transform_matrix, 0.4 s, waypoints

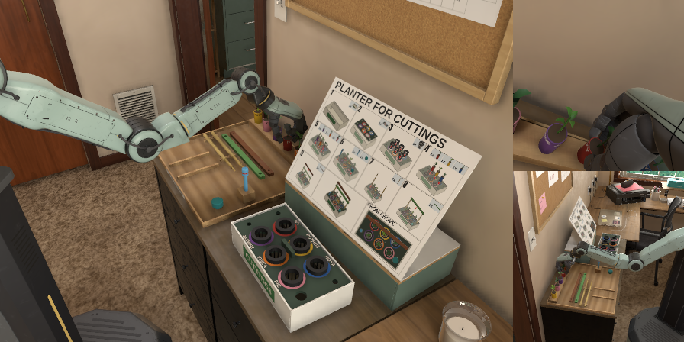R 556 -603 835, 2 -5 -100, 32 -95 5, 24, tips 19 33 149, 31 76 150, 8 77 150, -13 48 80. Base. Camera -651 -656 1604, 79 10 -60, 11 -99 -2
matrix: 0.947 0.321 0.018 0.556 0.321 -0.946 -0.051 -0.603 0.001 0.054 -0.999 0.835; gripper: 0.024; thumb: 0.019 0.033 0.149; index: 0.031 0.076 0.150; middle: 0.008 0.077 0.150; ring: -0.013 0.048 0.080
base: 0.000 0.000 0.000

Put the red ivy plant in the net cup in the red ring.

matrix: 0.947 0.321 0.018 0.546 0.321 -0.946 -0.051 -0.600 0.001 0.054 -0.999 0.877; gripper: 0.009; thumb: 0.020 0.043 0.146; index: 0.030 0.072 0.149; middle: 0.007 0.073 0.148; ring: -0.013 0.048 0.073
